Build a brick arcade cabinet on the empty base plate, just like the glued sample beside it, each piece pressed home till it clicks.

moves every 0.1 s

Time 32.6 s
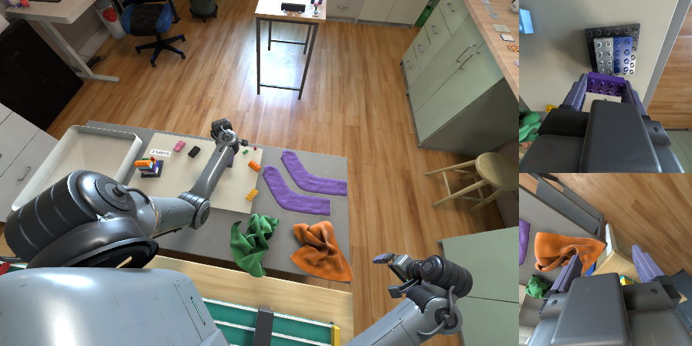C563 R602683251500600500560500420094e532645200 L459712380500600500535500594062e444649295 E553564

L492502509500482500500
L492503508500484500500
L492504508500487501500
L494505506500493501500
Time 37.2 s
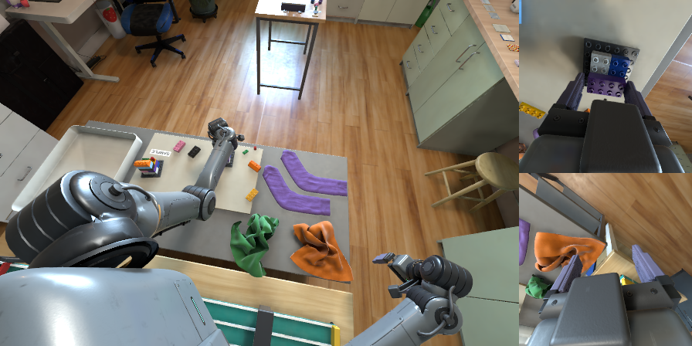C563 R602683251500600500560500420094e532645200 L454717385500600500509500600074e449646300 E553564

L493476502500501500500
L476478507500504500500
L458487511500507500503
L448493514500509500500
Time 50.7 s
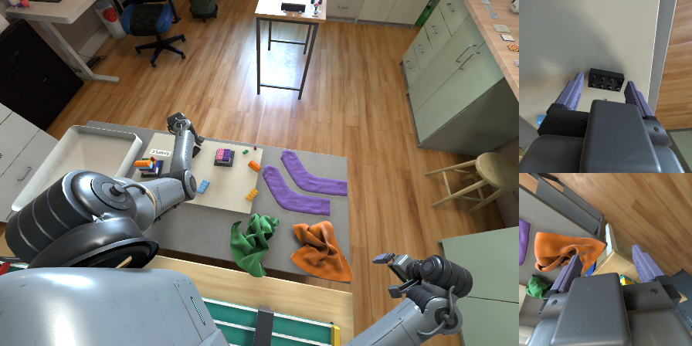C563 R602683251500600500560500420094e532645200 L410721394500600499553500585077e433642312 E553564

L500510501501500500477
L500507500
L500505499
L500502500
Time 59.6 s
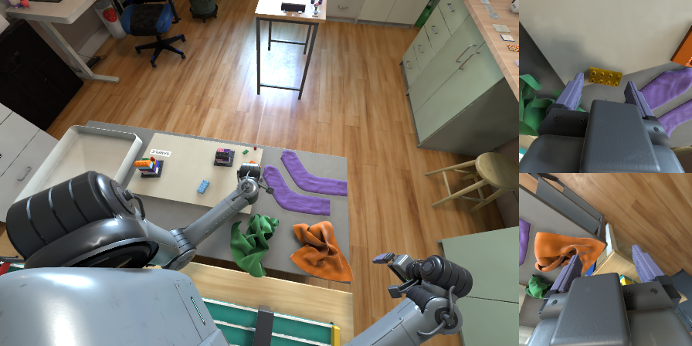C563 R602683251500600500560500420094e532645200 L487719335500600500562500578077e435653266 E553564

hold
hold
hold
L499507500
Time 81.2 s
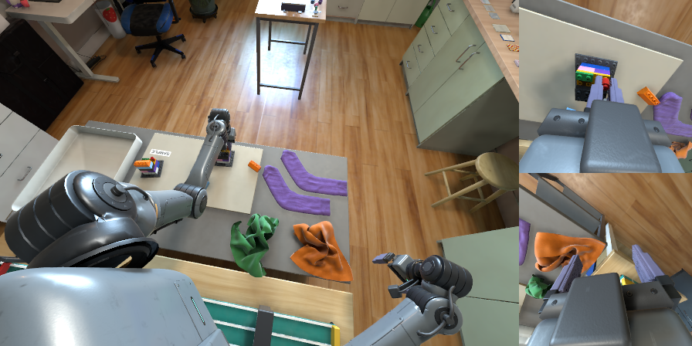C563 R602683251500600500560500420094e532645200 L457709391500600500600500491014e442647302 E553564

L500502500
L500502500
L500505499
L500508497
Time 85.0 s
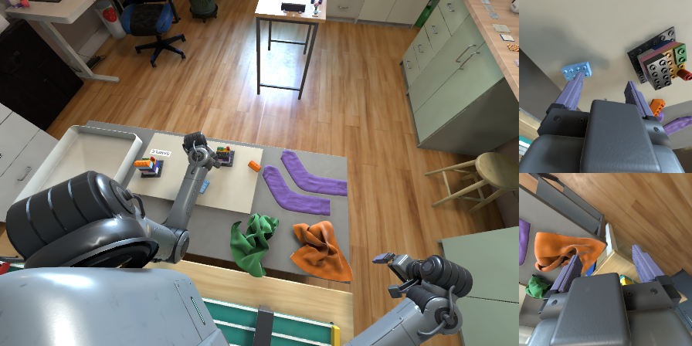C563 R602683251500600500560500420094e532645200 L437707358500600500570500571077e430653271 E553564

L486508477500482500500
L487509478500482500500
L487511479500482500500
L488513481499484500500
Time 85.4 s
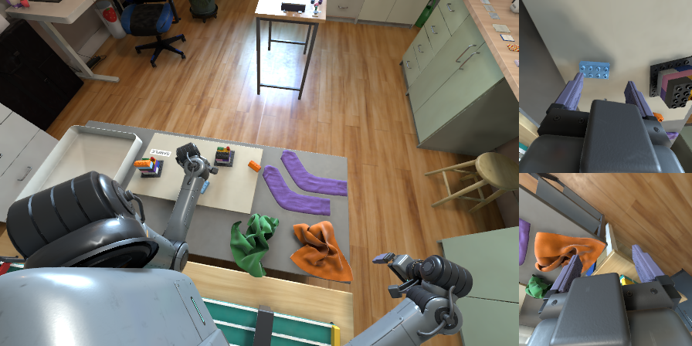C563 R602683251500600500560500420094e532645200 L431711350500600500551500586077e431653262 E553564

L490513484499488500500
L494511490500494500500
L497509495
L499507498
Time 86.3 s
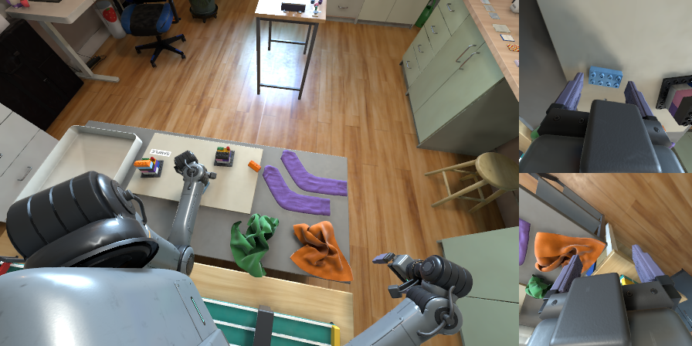C563 R602683251500600500560500420094e532645200 L428717345500600500541500591077e436652258 E553564

hold
hold
L500507500500499500500
L501514500
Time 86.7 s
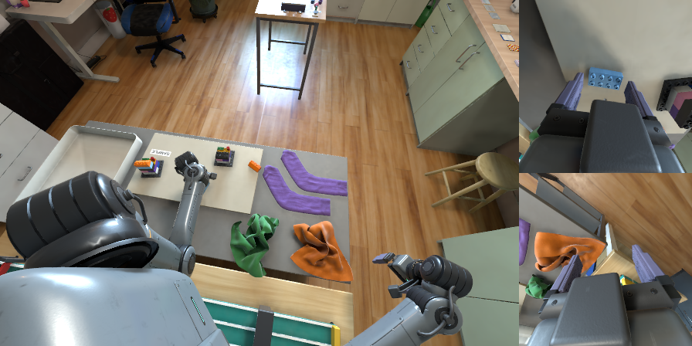C563 R602683251500600500560500420094e532645200 L428719345500600500540500591077e437652259 E553564

L502514500
L500510500500500500477
L499506500
L499504500
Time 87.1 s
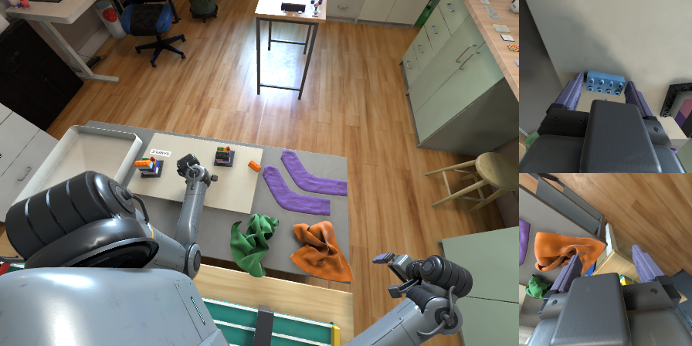C563 R602683251500600500560500420094e532645200 L428723345500600500540500591077e441652260 E553564

hold
L501501500
L500500500500500500490
L500500500500500500490
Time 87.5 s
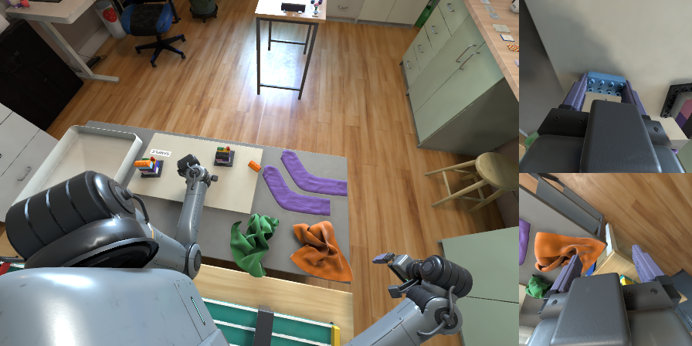C563 R602683251500600500560500420094e532645200 L428723345500600500540500591062e441652260 E553564

L500499500500501500490
L501490502500505500500
L503481505500510500500
L504479509500515500500
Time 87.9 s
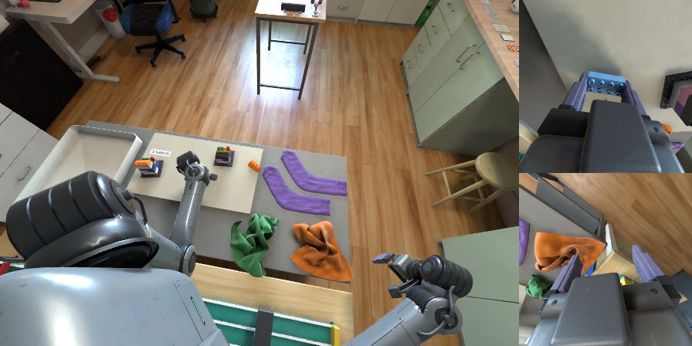C563 R602683251500600500560500420094e532645200 L429718346500600500550500586062e438652259 E553564

L507481512500517500500
L509483514500518500500
L509485516500518500500
L509487517500518500500
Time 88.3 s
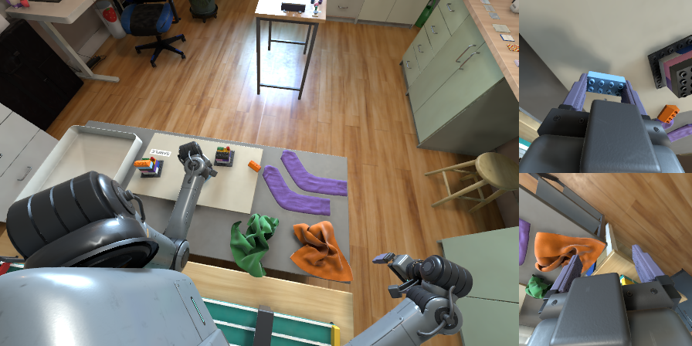C563 R602683251500600500560500420094e532645200 L433711353499600500572500569062e432653263 E553564

L510488518500518499500
L511490519500518499500
L512491519500518500500
L512492519500518500500
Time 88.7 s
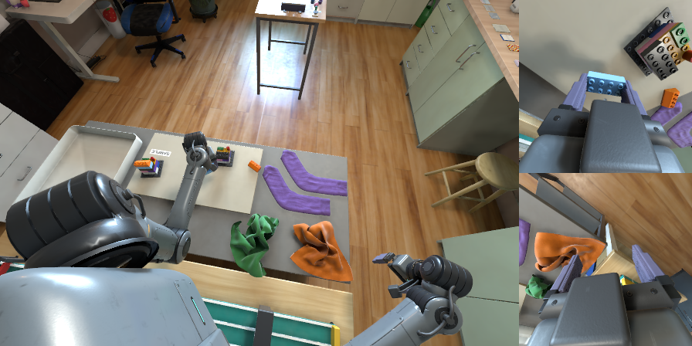C563 R602683251500600500560500420094e532645200 L437707360500600500587500549062e432653271 E553564

L512493520500518500500
L511494520500517500500
L511494520501518500500
L512495521501518500500
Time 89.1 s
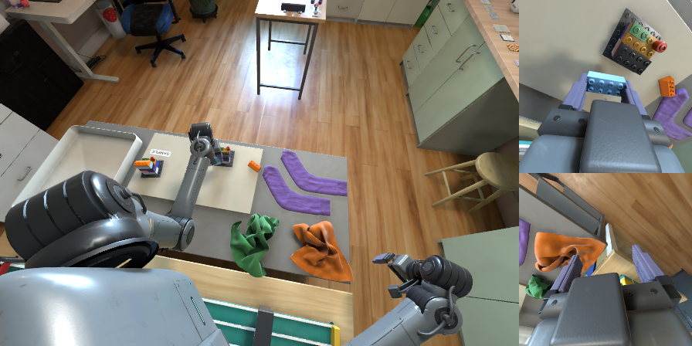C563 R602683251500600500560500420094e532645200 L443704370500600500598500520062e433653279 E553564

L512497520500518500500
L512498521500518499500
L512500520500517499500
L510502517500511500500
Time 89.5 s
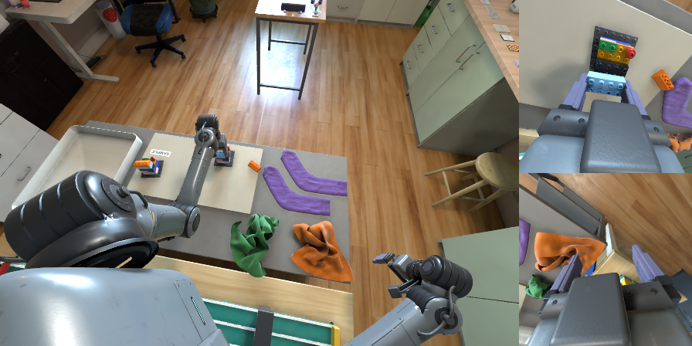C563 R602683251500600500560500420094e532645200 L448703379500600500600500494062e437651288 E553564

L507504513500505500500
L504505507
L502504502
L501503500
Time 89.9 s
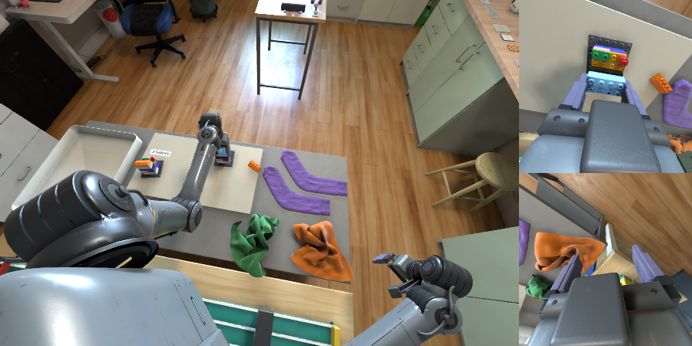C563 R602683251500600500560500420094e532645200 L450705382500600500600500491062e438650292 E553564

L500502500
hold
hold
L500500500
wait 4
L500501500
L500502500
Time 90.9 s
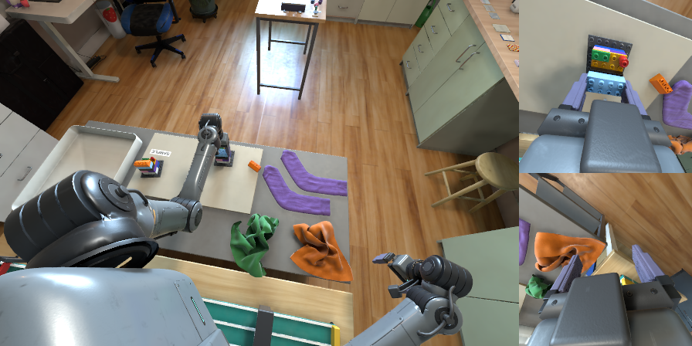C563 R602683251500600500560500420094e532645200 L450706382500600500600500491062e438650292 E553564

L500502500
L500503500
L500506498
L500510496
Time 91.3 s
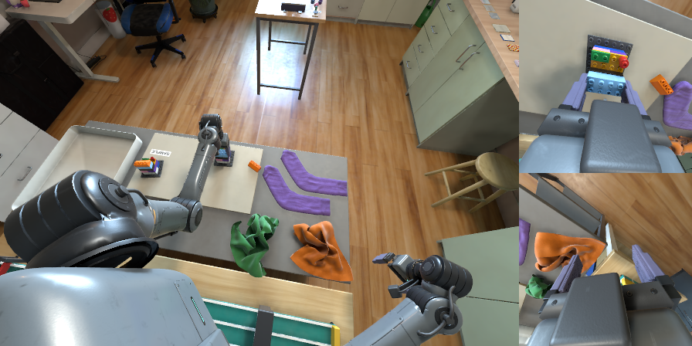C563 R602683251500600500560500420094e532645200 L450707382500600500600500492062e438650292 E553564

L500513495
L500516494
L500515494
L500513494
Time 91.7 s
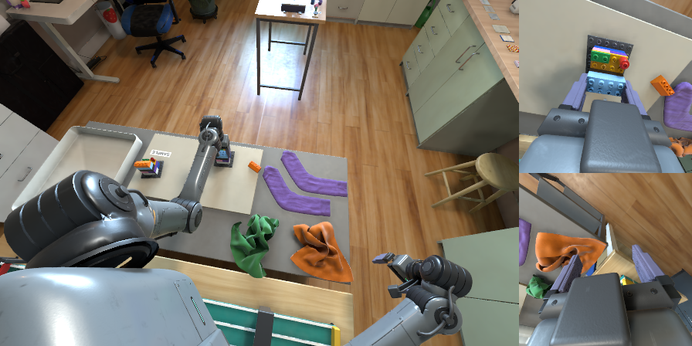C563 R602683252500600500560500420094e532645199 L450708382500600500600500492062e438650291 E553564

L500506497500500500500
L500498499
L500497500
hold
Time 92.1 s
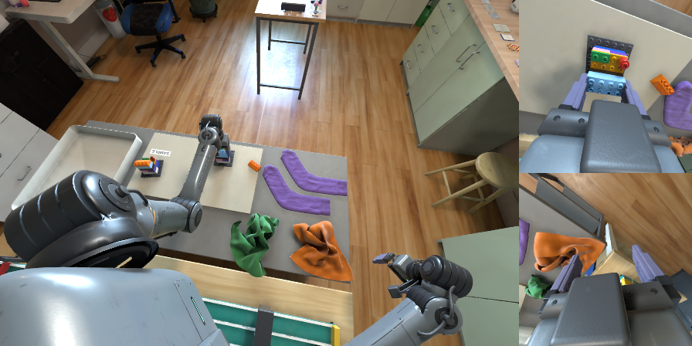C563 R602683251500600500560500420094e532645200 L450707381500600500600500492062e438650292 E553564

hold
hold
hold
L500501500
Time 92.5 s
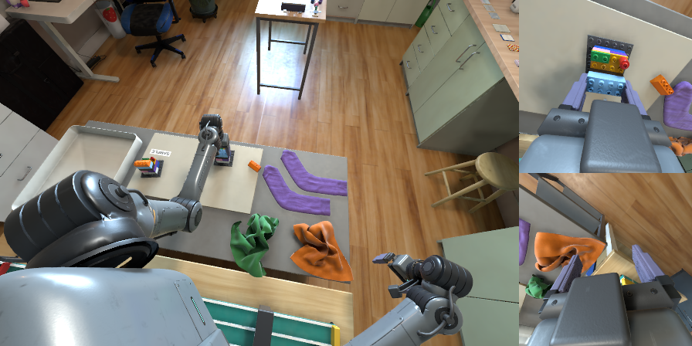C563 R602682251500600500560500420094e532645200 L450707382500600500600500492062e438650292 E553564

L500503500500500500512
hold
hold
hold
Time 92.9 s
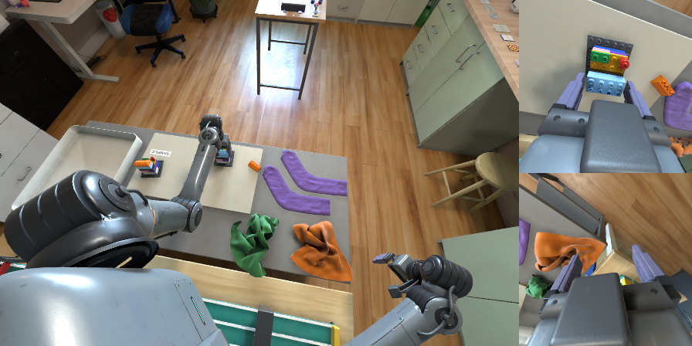C563 R602683251500600500560500420094e532645200 L450707382500600500600500492074e438650292 E553564

hold
hold
R500498500 L500498500
R500491500e500491500 L500491500e500491500
R500483500e500482500 L500483501e500482500
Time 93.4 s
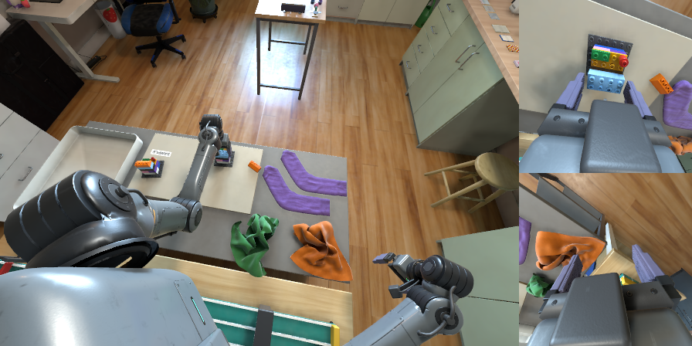C564 R607680252500600500560500420094e537643200 L455705381500600500600500492074e443649292 E553564

R501479501e500478500 L501479501e500478500
R500482500e500480500 L500482500e501480500
R500487500e500486499 L500488499e500485500
L500495499
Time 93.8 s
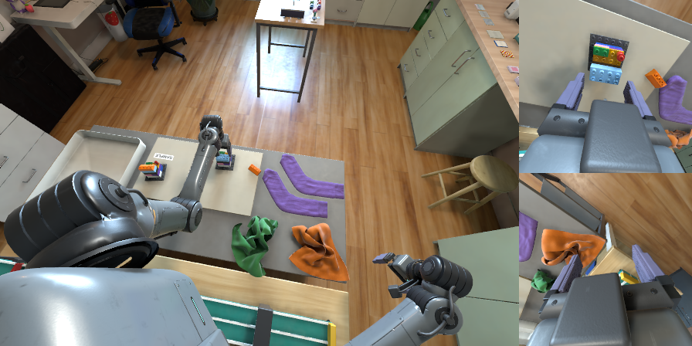C564 R605677252500600500560500420094e536639200 L453702382500600500600500492074e442645293 E553564

L500499500
hold
hold
hold
L511499498500494500500
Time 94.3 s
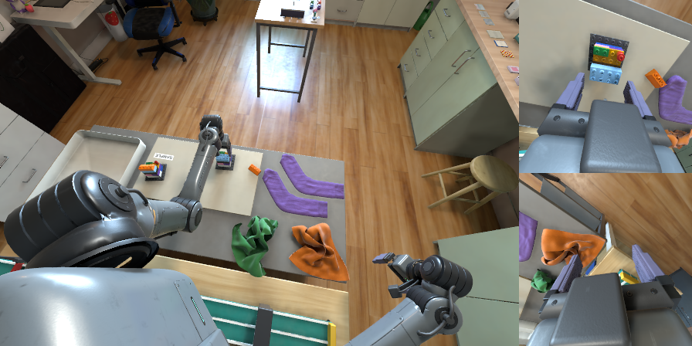C564 R605677252500600500560500420094e536640200 L453702382500600500600500492074e442645293 E553564

L522499495500488500500
L529500493500484500500
L530501493500482500471
L530502494500481500500
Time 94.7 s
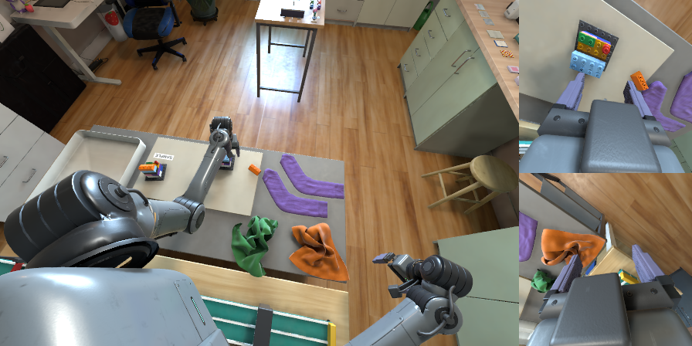C564 R605677252500600500560500420094e536640200 L465702380500600500599500515074e444645292 E553564

L530503494500481500500
L530505493500481500500
L529507493500481500500
L528510494500481500500
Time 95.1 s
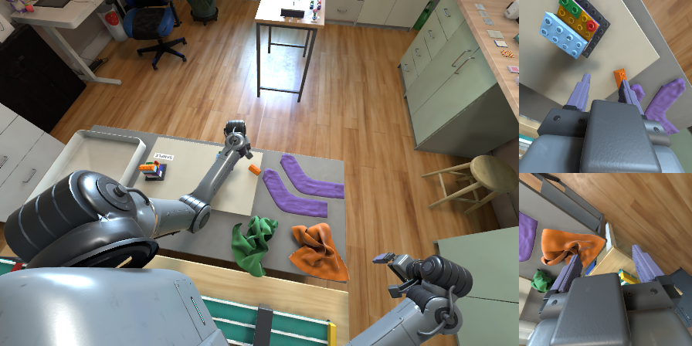C564 R605677252500600500560500420094e536640200 L478704377500600500590500543047e448644293 E553564

L527512494500482500500
L526515494500482500500
L524519494500481500500
L518523496500482500500
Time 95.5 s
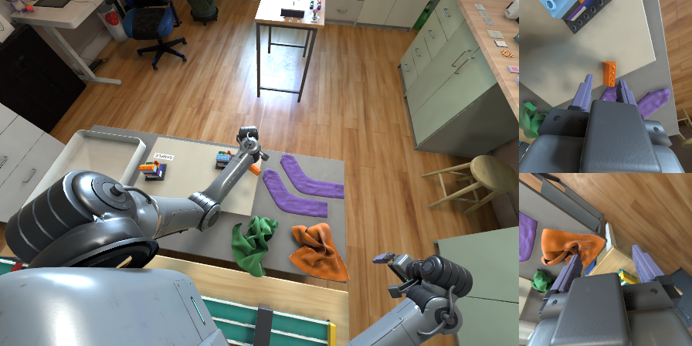C564 R605677252500600500560500420094e536640200 L490712374499600499574501567045e457643295 E553564

L512524497501485500500
L507519498501491500500
L503513499
L500509501
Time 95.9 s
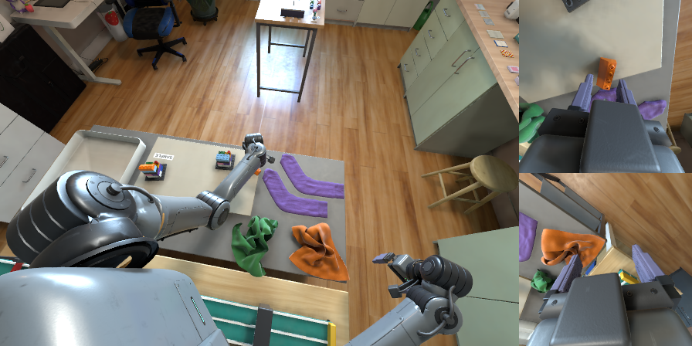C564 R605677252500600500560500420094e536640200 L493720373499600500563500578045e463641295 E553564

L499505501500500499500
L500502500
L500501500500500500500
hold
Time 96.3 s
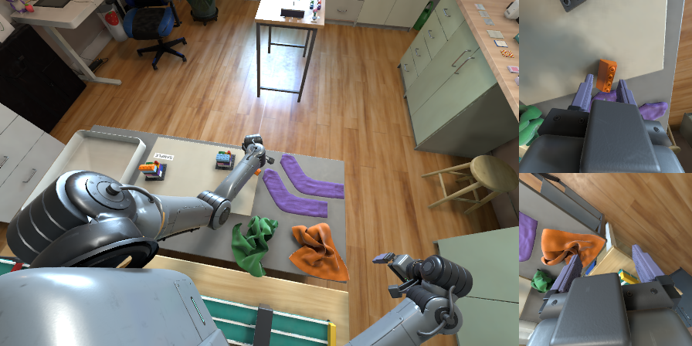C564 R605677252500600500560500420094e536640200 L493722373500600500563500578045e464640295 E553564

hold
L500508500
L500515500
L500515499
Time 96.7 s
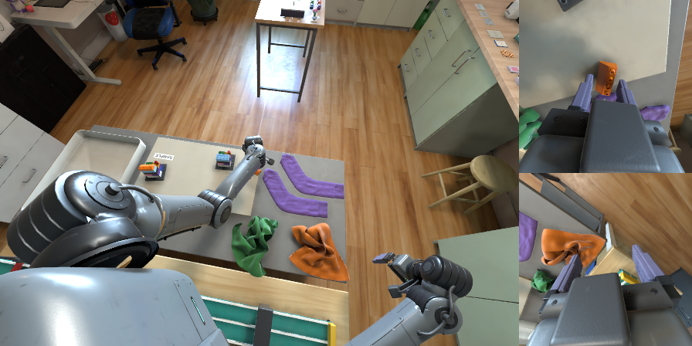C564 R605677252500600500560500420094e536640200 L493724373500600500563500578045e465640296 E553564

L499511500
L500507500
L500505500
hold
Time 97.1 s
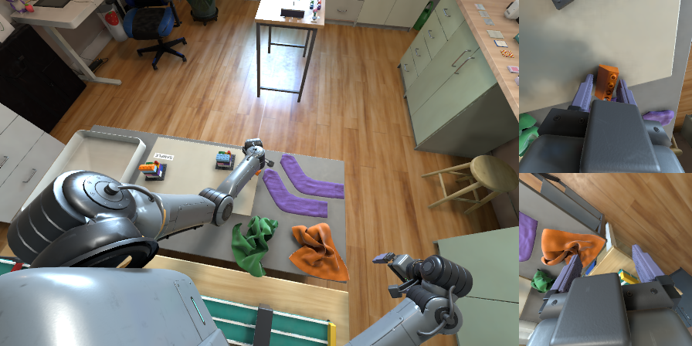C564 R605677252500600500560500420094e536640200 L493729373500600500563500578045e466639297 E553564

hold
L500500500500500500472
hold
hold
hold
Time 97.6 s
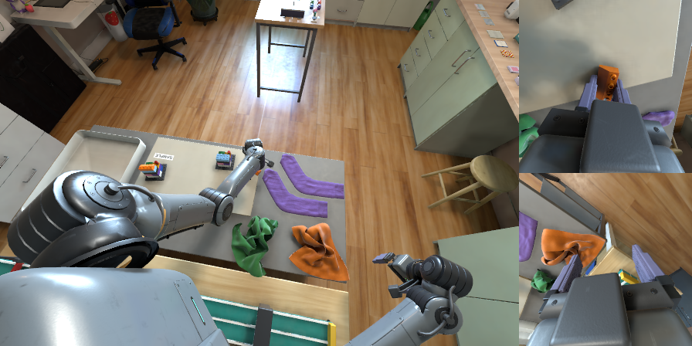C564 R605677252500600500560500420094e536640200 L493729373500600500563500578031e466639297 E553564

hold
hold
L500498500500501500500
L499491500500506500500
L499485500500513500500
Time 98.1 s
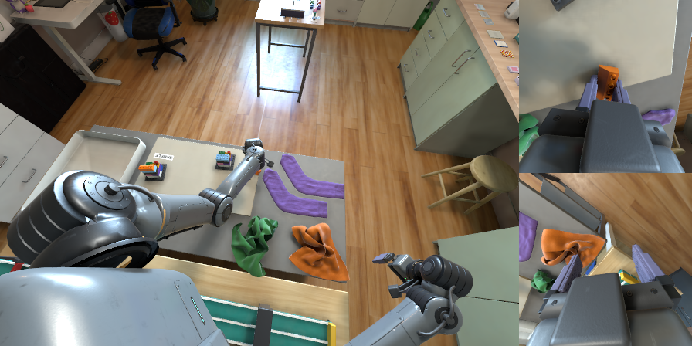C564 R605677252500600500560500420094e536640200 L493727373500600500566500575030e465640296 E553564

L498484501500517500500
L498485501500518500500
L498486501500519500500
L497487500500519500500
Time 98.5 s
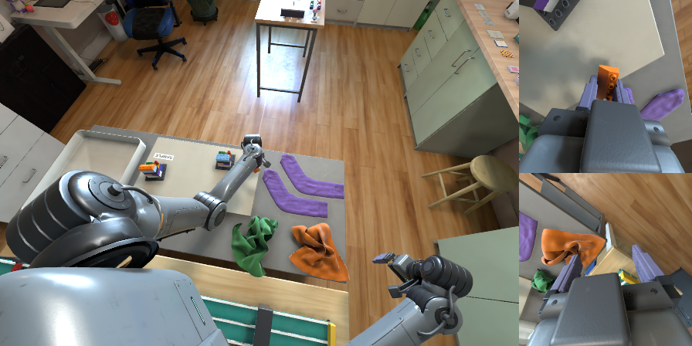C564 R605677252500600500560500420094e536640200 L492720374500600500584500554030e460642294 E553564

L496487501500519500500
L495487501500519500500
R500500500 L494487502500519500500
L494488501499519500500
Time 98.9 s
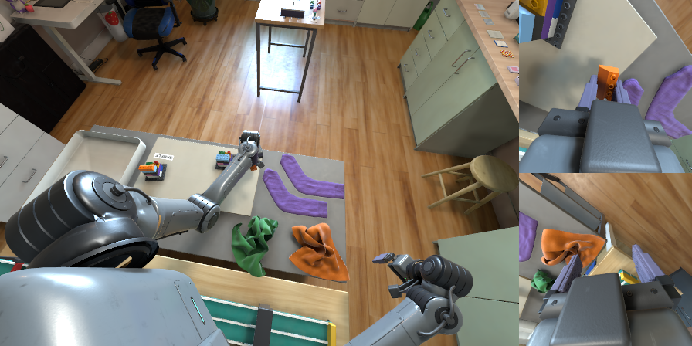C564 R605677252500600500560500420094e536640200 L490715374500600501596500527030e455643293 E553564

L493489501499519500500
L492489502500518500500
L491489503500518500500
L491490502500519500500
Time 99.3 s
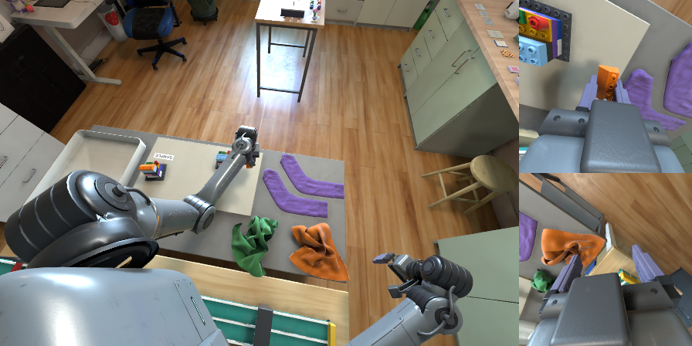C564 R605677252500600500560500420094e536640200 L487710375500600500600500498030e451644293 E553564

L490491502500519500500
L490492502500519500500
L489492503500519500500
L488493503500519500500
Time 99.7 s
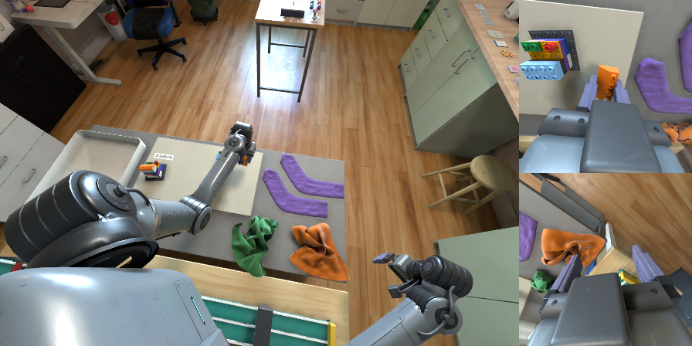C564 R605677252500600500560500420094e536640200 L482706376500600500595500469030e448645292 E553564

L488494503500518500500
L488494503500518500500
L488494503500519500500
L488496503500519500500
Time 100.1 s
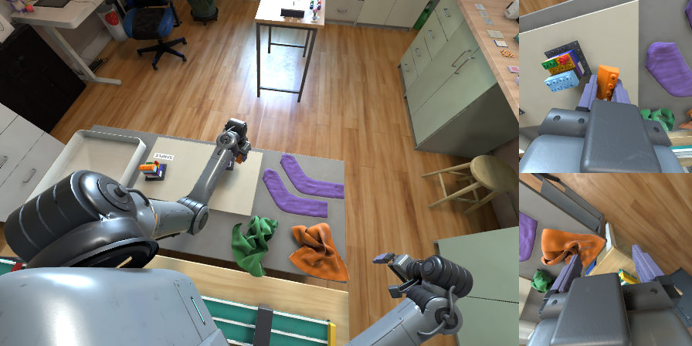C564 R605677252500600500560500420094e536640200 L477703377500600500582500443030e446645292 E553564

L487497502500519500500
L487497503500519500500
L487498503500518500500
L487498503500518500500
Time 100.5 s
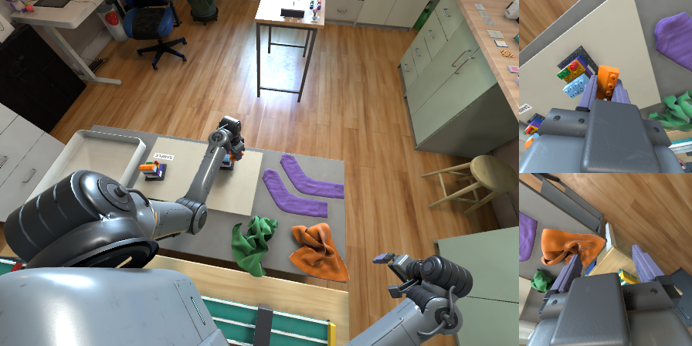C564 R605677252500600500560500420094e536640200 L471702378500600500562500421030e445645292 E553564

L486499503500519500500
L486499503500519500500
L487500503500519500500
L487501503500519500500
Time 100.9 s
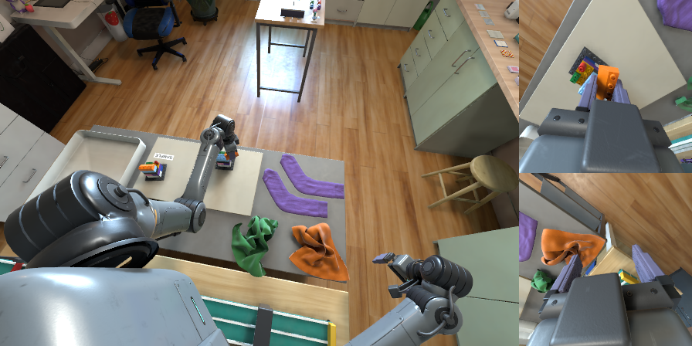C564 R605677252500600500560500420094e536640200 L465701380500600500540500408030e445645292 E553564

L487501503500519500500
L486501504500518500500
L487503504500519500500
L487504503500518500500
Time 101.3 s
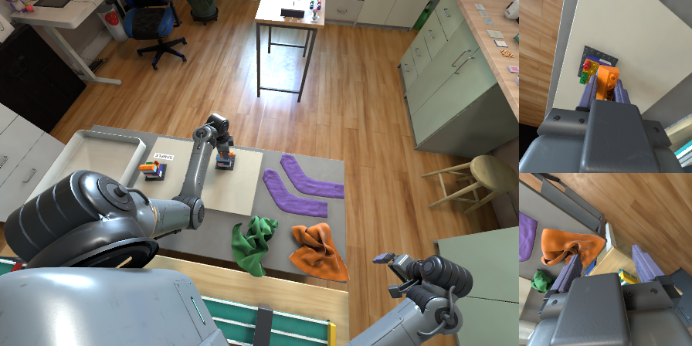C564 R605677252500600500560500420094e536640200 L459702381500600500511500401030e443645294 E553564

L487506503500514500500
L487507503500509501500
L491507502500504501500
L496506501
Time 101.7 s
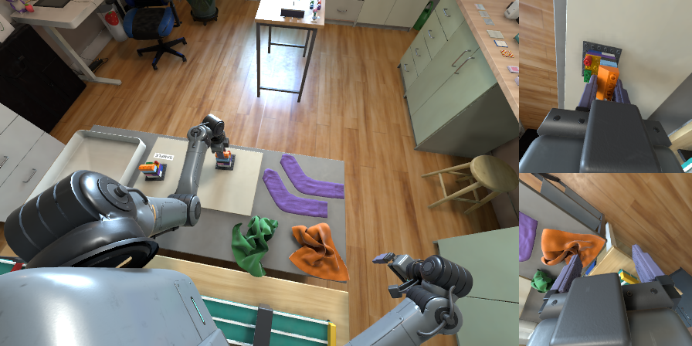C564 R605677252500600500560500420094e536640200 L454705382500600500492500400030e440644296 E553564

L499504500
L499503499
hold
L500500500
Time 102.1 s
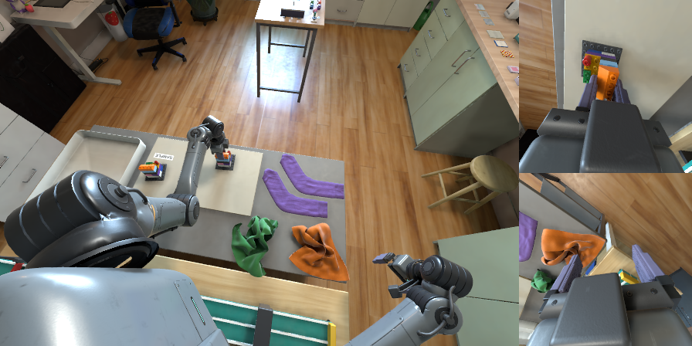C564 R605677252500600500560500420094e536640200 L453706382500600500492500400030e440644296 E553564

hold
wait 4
L500501500
L499502499
L499502499
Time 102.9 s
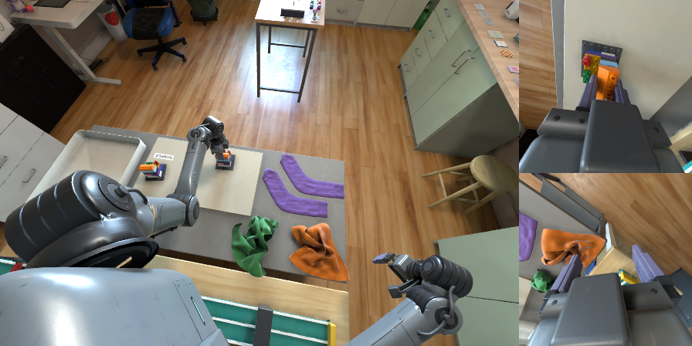C564 R605677252500600500560500420094e536640200 L453707382500600500492500400030e440644296 E553564

L500503499
L500507498
L499510497
L499513495
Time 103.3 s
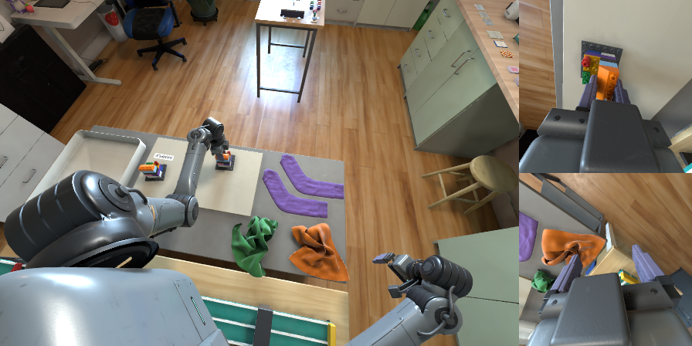C564 R605677252500600500560500420094e536640200 L453708382500600501492501400030e439644295 E553564

L499515494
L499515494
L499513495
L499506497
